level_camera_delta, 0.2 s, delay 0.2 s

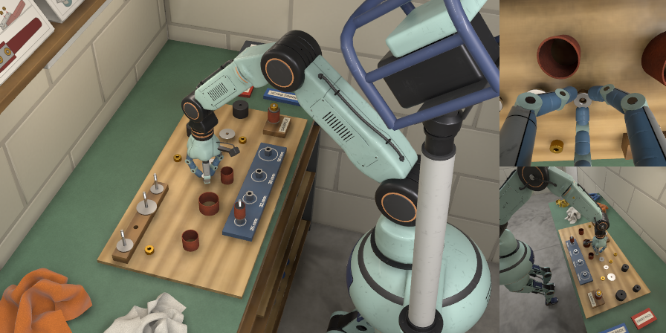R -123 1235 1260, 1 100 0, -78 0 -63, 18, tips 0 -16 146, 14 8 146, -16 9 146. Base. Camera 1268, 0 69 72, 100 0 0

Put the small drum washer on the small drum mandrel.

R520451459500500500485t500506497i491495496m509495496 B500500500
